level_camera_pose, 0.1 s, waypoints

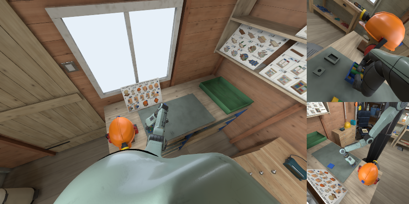R -19 938 418, 2 100 -4, -92 0 -38, 1, tips 22 41 129, 25 69 131, 8 54 76, -14 52 67. Base. Head -36 52. Camera 980, 0 78 62, 100 0 0
R495734354502600496408500462001t500500500i500500500m500500500r500500500 B500500500 E500500

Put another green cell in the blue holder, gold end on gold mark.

R495735355504599490408500462000t501502498i500497498m500499501 E501500
